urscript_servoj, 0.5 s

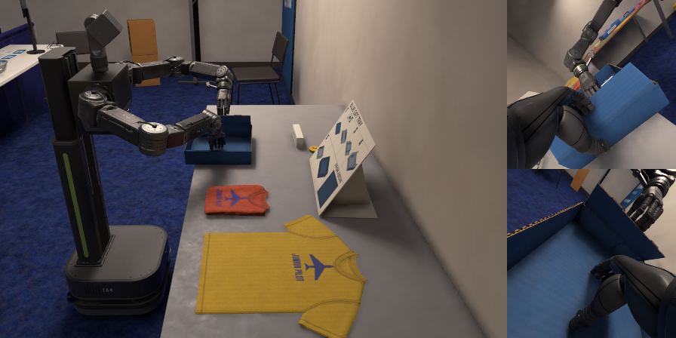R joints 78 40 -88 100 96 -51 -27, 494 -49 13, 1 2 -100, 16 99 2, 78, tips 12 -6 105, 18 85 105, 3 84 105, -11 85 103, -23 84 88. L joints 84 53 -85 90 133 -62 -66, 513 147 101, 0 -27 -96, 1 96 -27, 55, tips 13 -5 105, 18 -72 106, 4 -73 105, -10 -74 102, -23 -76 91. Torso joints 605. Base. Camera 628 -1746 808, 2 89 -46, 100 -2 1
servoj([1.3598, 0.7028, -1.5329, 1.7411, 1.6754, -0.8846, -0.4792]) # right
rq_move(9) # right
set_thumb([0.012, -0.006, 0.105]) # right
set_index([0.018, 0.085, 0.105]) # right
set_middle([0.003, 0.084, 0.105]) # right
set_ring([-0.011, 0.085, 0.103]) # right
set_little([-0.023, 0.084, 0.088]) # right
servoj([1.4613, 0.9236, -1.4784, 1.5666, 2.3191, -1.0883, -1.1558]) # left
rq_move(82) # left
set_thumb([0.013, -0.005, 0.105]) # left
set_index([0.018, -0.072, 0.106]) # left
set_middle([0.004, -0.073, 0.105]) # left
set_ring([-0.010, -0.074, 0.102]) # left
set_little([-0.023, -0.076, 0.091]) # left
set_torso([0.605])
set_base([0.000, 0.000, 0.0000])

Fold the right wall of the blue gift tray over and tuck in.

servoj([1.3516, 0.6851, -1.5479, 1.7167, 1.6681, -0.8924, -0.4812]) # right
rq_move(2) # right
set_thumb([0.013, -0.005, 0.105]) # right
set_index([0.018, 0.084, 0.105]) # right
set_middle([0.002, 0.094, 0.106]) # right
set_little([-0.023, 0.085, 0.088]) # right
servoj([1.4889, 0.8821, -1.5056, 1.5773, 2.2545, -1.0751, -1.0849]) # left
rq_move(68) # left
set_thumb([0.012, -0.005, 0.105]) # left
set_index([0.018, -0.075, 0.105]) # left
set_middle([0.003, -0.078, 0.105]) # left
set_torso([0.604])
